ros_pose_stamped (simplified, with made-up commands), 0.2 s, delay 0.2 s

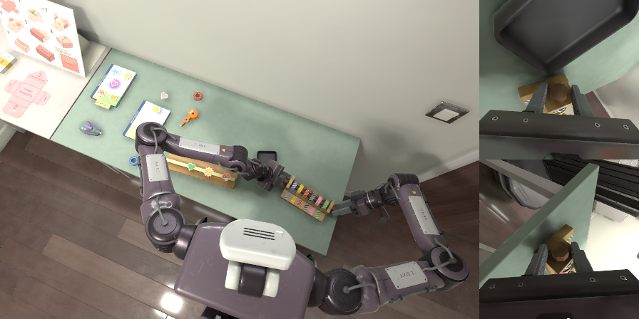R 361 -279 44, -43 68 -60, -70 17 69, 39. L 409 -52 44, 23 -63 -74, 87 -20 44, 39. Base. Camera 81 33 1151, 30 10 -95, 33 -94 1
right_pose: {position: {x: 0.3605, y: -0.2786, z: 0.0443}, orientation: {x: 0.464, y: -0.764, z: -0.448, w: 0.008}}
right_gripper: {position: 0.0395}
left_pose: {position: {x: 0.4095, y: -0.0524, z: 0.0440}, orientation: {x: 0.771, y: 0.527, z: -0.089, w: 0.348}}
left_gripper: {position: 0.0393}
base: {forward: 0.0000, left: 0.0000, turn_left: 0.000}

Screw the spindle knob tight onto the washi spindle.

right_pose: {position: {x: 0.3586, y: -0.2781, z: 0.0450}, orientation: {x: 0.553, y: -0.768, z: -0.291, w: -0.139}}
left_pose: {position: {x: 0.4104, y: -0.0537, z: 0.0455}, orientation: {x: 0.755, y: 0.585, z: -0.206, w: 0.211}}
base: {forward: 0.0001, left: 0.0001, turn_left: 0.000}
